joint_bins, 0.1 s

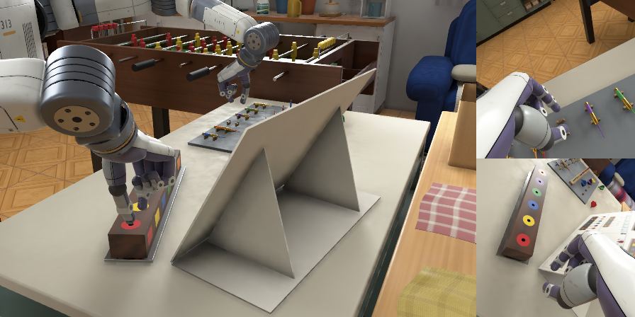R joints 79 80 -77 89 123 -78 -70, 479 -422 135, 1 0 -100, 25 97 0, 10, tips 15 29 124, 15 64 125, 6 43 74, -10 40 66, -22 39 60. L joints 101 25 -122 63 -74 108 13, 580 309 86, 10 21 -97, 92 -40 1, 11, tips 15 -29 124, 15 -65 126, 6 -43 74, -9 -40 66, -21 -39 59. Torso joints 586. Base. Camera 651 -969 448, -5 92 -40, 100 5 0

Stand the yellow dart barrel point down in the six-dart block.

128 128 128 128 128 128 128 25 128 128 128 128 128 128 128 128 128 128 128 128 128 128 128 130 132 125 137 118 122 121 30 128 128 128 128 128 128 128 128 128 128 128 128 128 128 128 128 128 128 128
